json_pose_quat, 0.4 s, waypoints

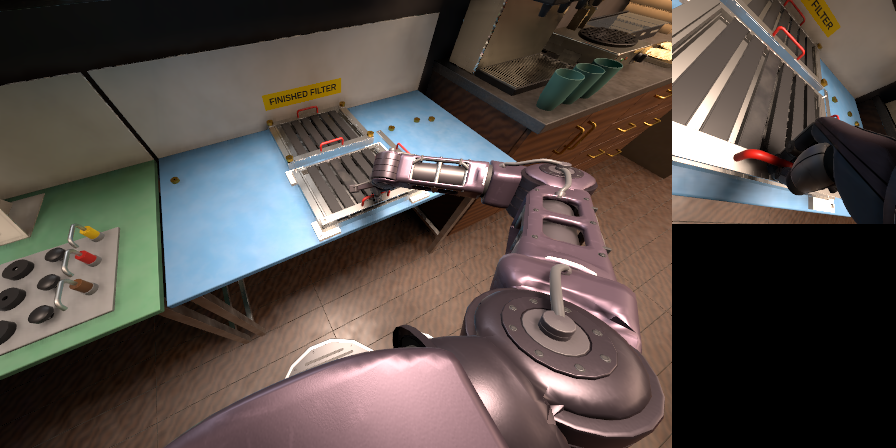R 488 -292 62, -14 -12 -98, 95 -31 -10, 0, tips 13 37 103, 20 38 104, 5 37 103, -8 36 47, -18 35 43. Base. Head -20 56. Camera 118 -27 574, 53 -19 -83, -34 -94 0
{"arm": {"position": [0.488, -0.292, 0.062], "rotation": [0.006, 0.804, 0.587, -0.093], "gripper": 0.000, "thumb": [0.013, 0.037, 0.103], "index": [0.020, 0.038, 0.104], "middle": [0.005, 0.037, 0.103], "ring": [-0.008, 0.036, 0.047], "little": [-0.018, 0.035, 0.043]}, "base": [0.000, 0.000, 0.000], "head": [-0.349, 0.976]}

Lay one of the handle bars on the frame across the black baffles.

{"arm": {"position": [0.489, -0.292, 0.055], "rotation": [0.010, 0.806, 0.585, -0.089], "thumb": [0.021, 0.077, 0.071], "index": [0.014, 0.026, 0.098], "middle": [0.003, 0.021, 0.092], "ring": [-0.009, 0.036, 0.046], "little": [-0.017, 0.034, 0.044]}, "head": [-0.347, 0.975]}
